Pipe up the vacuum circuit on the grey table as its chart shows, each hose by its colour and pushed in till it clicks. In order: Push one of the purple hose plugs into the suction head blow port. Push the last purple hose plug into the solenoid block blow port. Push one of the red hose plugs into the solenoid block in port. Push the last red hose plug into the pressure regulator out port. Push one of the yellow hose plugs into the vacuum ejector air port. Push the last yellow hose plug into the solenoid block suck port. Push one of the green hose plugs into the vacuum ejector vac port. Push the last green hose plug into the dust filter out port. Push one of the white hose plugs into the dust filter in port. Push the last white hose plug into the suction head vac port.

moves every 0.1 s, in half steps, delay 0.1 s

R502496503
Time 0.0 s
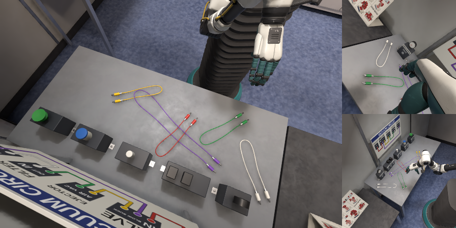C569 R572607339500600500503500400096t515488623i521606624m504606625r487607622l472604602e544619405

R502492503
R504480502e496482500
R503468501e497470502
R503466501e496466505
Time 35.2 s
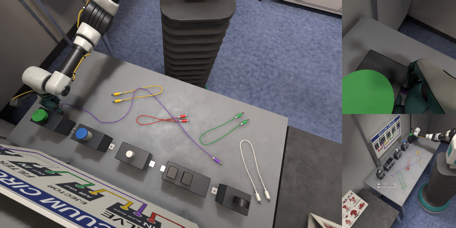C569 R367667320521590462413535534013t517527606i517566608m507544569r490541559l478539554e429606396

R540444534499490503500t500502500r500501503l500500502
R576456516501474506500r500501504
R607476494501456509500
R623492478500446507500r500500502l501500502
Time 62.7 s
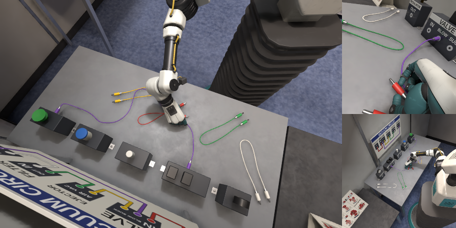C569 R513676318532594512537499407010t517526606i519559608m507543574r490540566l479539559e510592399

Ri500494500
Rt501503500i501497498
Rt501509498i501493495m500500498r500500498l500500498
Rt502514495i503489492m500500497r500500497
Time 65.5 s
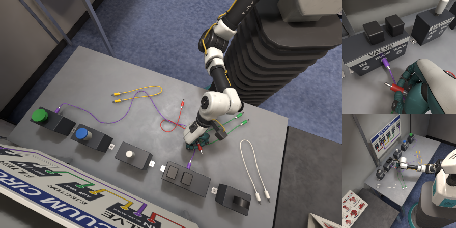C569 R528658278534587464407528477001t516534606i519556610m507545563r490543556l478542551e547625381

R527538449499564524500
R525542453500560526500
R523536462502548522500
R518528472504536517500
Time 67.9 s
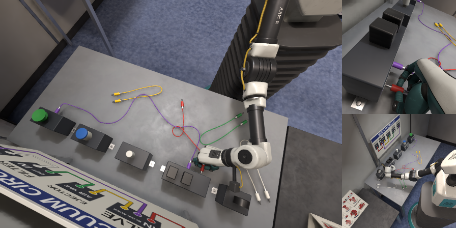C569 R531668261491595471410505544002t515534607i519556610m507546563r490543556l478542551e577614342

R500496496
Rt501504496i501489493
Rt502506496i502487492
Rt502507495i502486491
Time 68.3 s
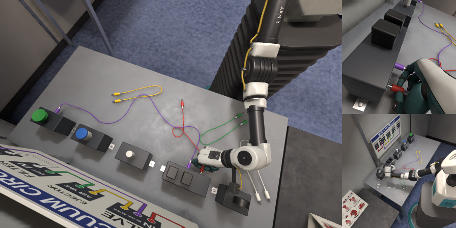C569 R531668260491595470410505544002t515534606i519556610m507546563r490543556l478542551e577613341

Rt502509495i503485490
R502494499500498500500t503514492i504480486r500500501
R501494494500496500500t505522486i505474479m500499501
R502494492498494501500t505523485i505474478m500499500
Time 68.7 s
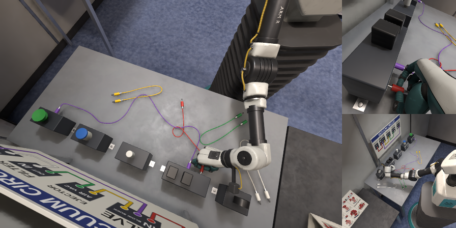C569 R531668260491595471410505544002t514534606i520555609m507546563r490543556l478542551e577613341

R501492487498492501500t506524483i506473477
R500492486t506524484r500500499
R500492481
R500492481500498500500
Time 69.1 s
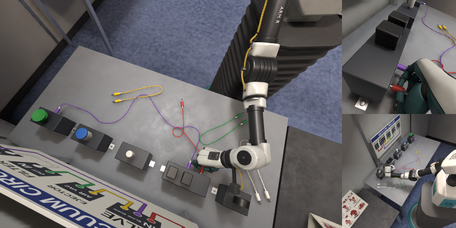C569 R531668258492595470409505541000t514535606i519556609m507545563r490543556l478542551e577612340

R499490477
R500490474
R499490472
R499490469
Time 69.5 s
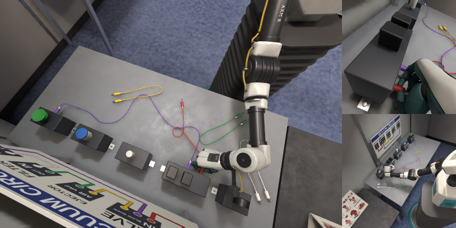C569 R530668257492595471409505541000t513535606i518556609m507545563r490543556l478542551e577610338

R501490471
R501492480
R500496493
R499498503
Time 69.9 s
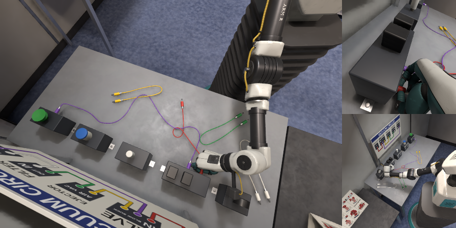C569 R530668256492595471409505541000t512536605i518557609m507545563r490543556l478542551e577608336

R501500509
R504498510
hold
R504498507
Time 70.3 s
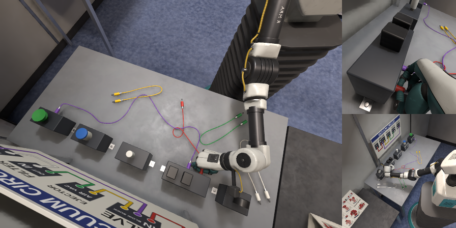C569 R530668257492595470408505540000t514535606i519556609m507545563r490543556l478542551e576611339

hold
hold
R502498503t504515491i504481488
R502496499t500503499i500496499
Rt500498500i500501500
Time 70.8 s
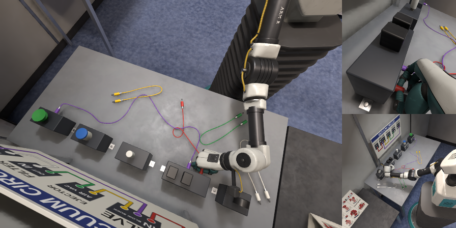C569 R530668257492595470408505540000t515535606i518556609m507545563r490543556l478542551e576612339

Rt500496501i500503500
Rt501493499i500509498m500500502r500499501l500499501
R501494502t502492500i499510498m500499506r500499502l500500503
R504480509t502496499i499507498m500498507r500498506l500499503
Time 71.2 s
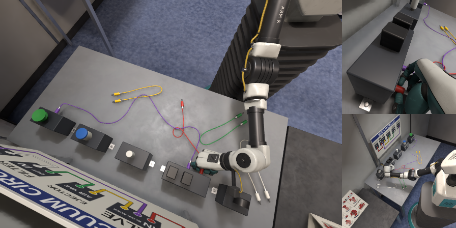C569 R530668257492595470408505540009t514529606i518563609m507544564r490542556l478541551e576611339

R507464522t502501500i499501499m500499507r500499504l501498506
R509452537499492498500i500498500m499500505r500497504
R511448547497482495500t501502500m499501504r500498503l500500503
R503462553496464491500r500499503l500500502
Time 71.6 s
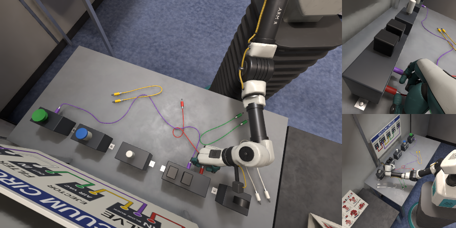C569 R531662261494595469407506537011t517528606i517566608m506543572r490540562l478539557e576615344

R491480549496448486500
R480494543498436482500
R478496540498432482500r500501501l501500501
R479496542500430481500r500501501
